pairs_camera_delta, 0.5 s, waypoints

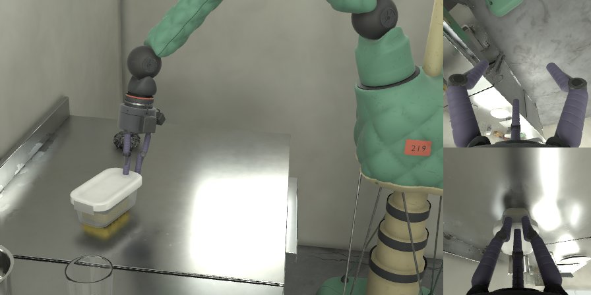R -209 48 1447, -16 97 20, 98 13 12, 21. L 472 -86 1213, -4 90 42, 99 9 -9, 102. Camera 1557, 4 -91 -42

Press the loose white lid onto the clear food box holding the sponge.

R: position x=+0 y=-7 z=-4 rotation rx=-0.1 ry=+0.0 rz=+0.0 grip=-10 | L: position x=+0 y=+0 z=+0 rotation rx=+0.0 ry=+0.0 rz=+0.0
